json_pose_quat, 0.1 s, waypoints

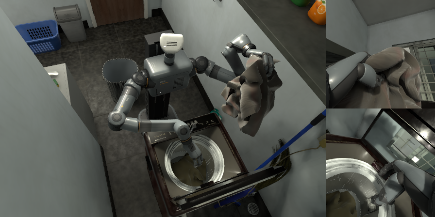R 602 -38 1010, 18 5 -98, 95 24 18, 66, tips 17 6 124, 27 88 125, 6 88 125, -16 88 121. L 472 230 1517, 86 -37 -34, -47 -36 -80, 1, tips 19 -44 120, 25 -64 125, 6 -61 126, -13 -56 122. Base. Camera 816 -377 2153, -44 21 -87, 36 93 5
{"right": {"position": [0.602, -0.038, 1.010], "rotation": [0.055, 0.613, 0.785, 0.074], "gripper": 0.066, "thumb": [0.017, 0.006, 0.124], "index": [0.027, 0.088, 0.125], "middle": [0.006, 0.088, 0.125], "ring": [-0.016, 0.088, 0.121]}, "left": {"position": [0.472, 0.230, 1.517], "rotation": [0.176, -0.620, 0.537, -0.545], "gripper": 0.001, "thumb": [0.019, -0.044, 0.120], "index": [0.025, -0.064, 0.125], "middle": [0.006, -0.061, 0.126], "ring": [-0.013, -0.056, 0.122]}, "base": [0.000, 0.000, 0.000]}

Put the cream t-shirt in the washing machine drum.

{"right": {"position": [0.591, -0.085, 1.023], "rotation": [0.045, 0.641, 0.764, 0.063], "gripper": 0.069, "thumb": [0.017, 0.004, 0.124], "index": [0.027, 0.089, 0.125], "middle": [0.006, 0.090, 0.125], "ring": [-0.016, 0.090, 0.121]}, "left": {"position": [0.479, 0.218, 1.515], "rotation": [0.178, -0.617, 0.539, -0.545], "gripper": 0.000, "thumb": [0.022, -0.074, 0.102], "index": [0.023, -0.035, 0.112], "middle": [0.006, -0.046, 0.118], "ring": [-0.012, -0.049, 0.119]}}
